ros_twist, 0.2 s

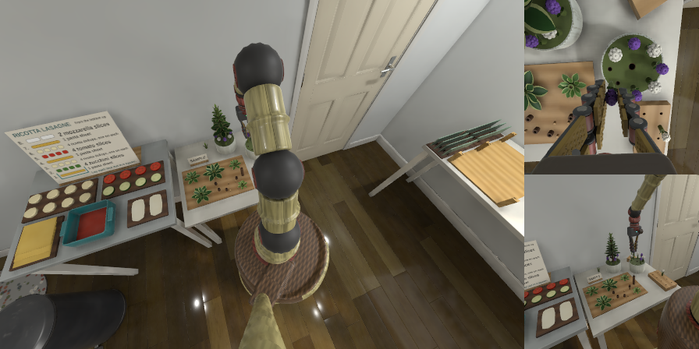R 466 -430 215, 0 0 -100, -62 -78 0, 15. Base. Camera 13 129 959, 27 -43 -86, -84 -54 0

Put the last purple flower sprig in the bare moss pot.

twist: {linear: {x: 0.044, y: -0.024, z: -0.091}, angular: {x: 0.00, y: 0.00, z: 0.00}}
gripper: {position: 0.015}
cmd_vel: {linear: {x: 0.000, y: 0.000}, angular: {z: 0.00}}
